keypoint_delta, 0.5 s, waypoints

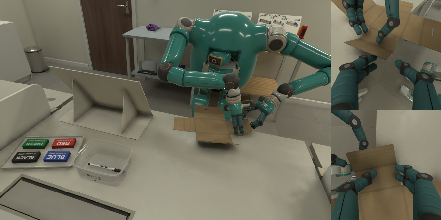R 366 573 729, 32 94 -11, -22 -4 -98, 40, tips 0 -29 146, 12 28 147, -12 28 147. L 430 586 796, -72 65 -23, -30 0 95, 40, tips 0 29 146, 12 -28 147, -12 -28 146. Base. Camera 1345, 2 56 83, 100 -4 0

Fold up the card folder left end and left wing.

R435480514502499505500500496t500500500i500500500m500501499 L504505502499497491498497500t500500500i500500499m500500500 B500500500
